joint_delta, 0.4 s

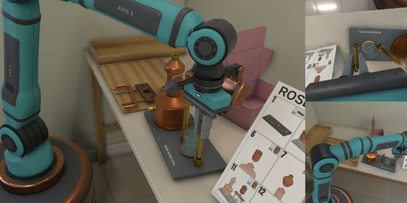R joints 42 11 93 0 76 -59, 580 -470 122, 0 0 -100, -29 96 0, 13. Camera 324 -1004 531, 21 84 -49, 97 -23 2

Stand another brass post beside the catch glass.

R500503520500477500487
